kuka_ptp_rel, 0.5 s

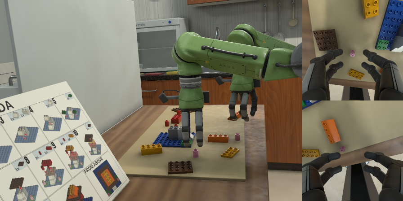R joints -34 -23 30 107 119 149 -105, 316 -41 74, 0 0 -100, -21 -98 0, 51, tips 18 -34 133, 18 34 133, -18 34 133, -18 -34 133. L joints -8 -22 56 70 133 130 -118, 441 147 64, 0 0 -100, 18 -98 0, 48, tips 19 33 146, 18 -32 147, -18 -32 146, -18 32 147. Torso joints 772. Base. Camera 234 1015 366, 35 -92 -20, -94 -34 -8

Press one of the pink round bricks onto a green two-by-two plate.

R: PTP_REL {A1 0.08, A2 0.10, A3 -0.01, A4 -0.13, A5 0.03, A6 -0.01, A7 -0.06}
R: GRIP(51.4)
L: PTP_REL {A1 -0.92, A2 -2.99, A3 -0.88, A4 3.05, A5 0.83, A6 -1.33, A7 3.02}
L: GRIP(51.4)
